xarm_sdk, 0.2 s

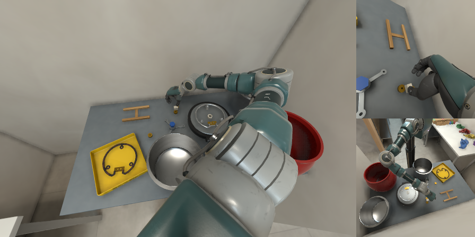R 480 -437 108, 0 1 -100, 98 22 0, 35, tips 15 22 124, 23 72 126, 6 72 125, -10 40 66, -21 39 59. Base. Head -48 56. Camera 100 -59 733, 37 -41 -83, -74 -67 0
arm.set_servo_cartesian([480.5, -436.8, 107.5, 179.9, -0.7, 102.5])
arm.set_gripper_position(310)
arm.move_thumb(14.6, 21.7, 124.4)
arm.move_index(23.2, 71.6, 125.6)
arm.move_middle(5.9, 71.9, 125.1)
arm.move_ring(-10.0, 40.1, 66.3)
arm.move_little(-21.3, 39.0, 59.5)
base.move(0.0, 0.0, 0.0)
head.move(-48.0, 55.9)

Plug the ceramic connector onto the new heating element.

arm.set_servo_cartesian([485.4, -439.6, 96.5, 179.7, -0.4, 87.7])
arm.set_gripper_position(314)
arm.move_thumb(14.8, 21.7, 124.4)
arm.move_index(23.2, 71.8, 125.6)
arm.move_middle(5.9, 72.1, 125.1)
arm.move_ring(-10.1, 40.2, 66.3)
arm.move_little(-21.1, 39.1, 59.6)
base.move(0.0, -0.1, 0.0)
